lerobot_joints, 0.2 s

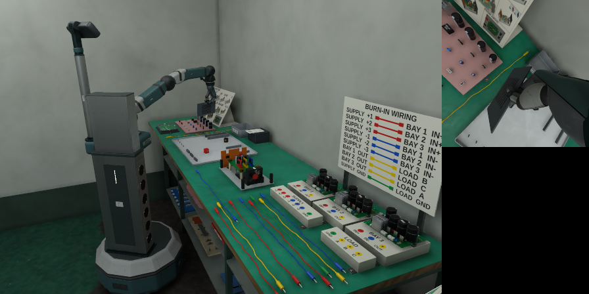R joints 35 54 35 91 16, 583 -340 1042, -38 47 -80, 50 -62 -60, 0, tips 36 62 111, 19 45 119, 5 35 74. Torso joints 581. Base. Camera -1675 -972 1527, 92 22 -33, 22 -98 -3
{"j1.pos": 35.2, "j2.pos": 54.1, "j3.pos": 34.9, "j4.pos": 91.0, "j5.pos": 16.1, "grip.pos": 0, "thumb_x.pos": 36.5, "thumb_y.pos": 61.6, "thumb_z.pos": 111.1, "index_x.pos": 19.1, "index_y.pos": 45.0, "index_z.pos": 118.6, "middle_x.pos": 5.5, "middle_y.pos": 35.4, "middle_z.pos": 74.3, "t1.pos": 581.2, "forward.pos": 0.0, "left.pos": 0.0, "turn_left.pos": 0.0}

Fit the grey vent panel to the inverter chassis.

{"j1.pos": 35.2, "j2.pos": 53.8, "j3.pos": 35.5, "j4.pos": 90.7, "j5.pos": 16.1, "grip.pos": 0, "thumb_x.pos": 29.2, "thumb_y.pos": 61.9, "thumb_z.pos": 112.2, "index_x.pos": 20.0, "index_y.pos": 43.1, "index_z.pos": 117.9, "middle_x.pos": 5.5, "middle_y.pos": 35.4, "middle_z.pos": 74.3, "t1.pos": 581.2, "forward.pos": 0.0, "left.pos": 0.0, "turn_left.pos": 7.0}
